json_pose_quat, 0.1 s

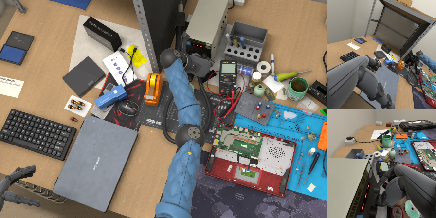R 642 -665 85, 52 -35 -78, -79 -54 -29, 11, tips 16 26 123, 25 64 125, 6 44 68, -13 41 60. L 426 48 262, -21 -83 -52, -98 14 17, 96, tips 17 13 122, 29 -106 123, 6 -107 125, -18 -107 121. Camera -42 -322 1561, 36 -7 -93, -44 -89 -10
{"right": {"position": [0.642, -0.665, 0.085], "rotation": [0.020, 0.812, -0.481, 0.330], "gripper": 0.011, "thumb": [0.016, 0.026, 0.123], "index": [0.025, 0.064, 0.125], "middle": [0.006, 0.044, 0.068], "ring": [-0.013, 0.041, 0.060]}, "left": {"position": [0.426, 0.048, 0.262], "rotation": [0.417, 0.603, -0.628, 0.261], "gripper": 0.096, "thumb": [0.017, 0.013, 0.122], "index": [0.029, -0.106, 0.123], "middle": [0.006, -0.107, 0.125], "ring": [-0.018, -0.107, 0.121]}}

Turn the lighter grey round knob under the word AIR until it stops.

{"right": {"position": [0.640, -0.663, 0.083], "rotation": [-0.045, 0.780, -0.505, 0.366], "gripper": 0.017, "thumb": [0.017, 0.021, 0.123], "index": [0.026, 0.071, 0.125], "middle": [0.006, 0.044, 0.071], "ring": [-0.013, 0.041, 0.063]}}
